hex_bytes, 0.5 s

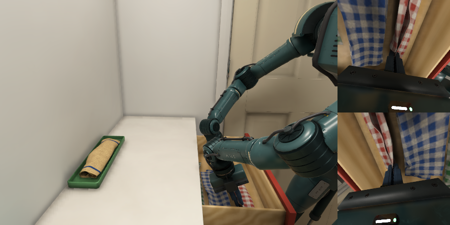R 241 519 799, 42 91 -2, -90 42 9, 3. L 230 521 620, 42 91 -4, 90 -42 -8, 3. Base. Camera 1208, 0 32 95, 100 0 0

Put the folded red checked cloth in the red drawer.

8038AE8467678097FEFE480774D84F8967EF7F6F90800800800
